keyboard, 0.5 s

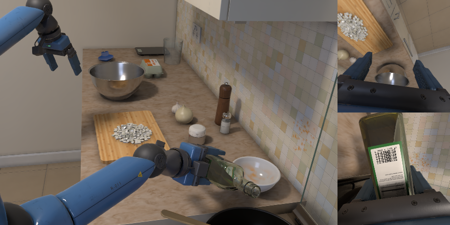R 145 506 722, 75 40 53, 21 -90 39, 66. L -338 387 1096, 18 94 31, -91 3 42, 94. Camera 637, 2 44 90, 100 -5 0

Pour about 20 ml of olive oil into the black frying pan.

R> d24 f3 s5 i9 j4 x10
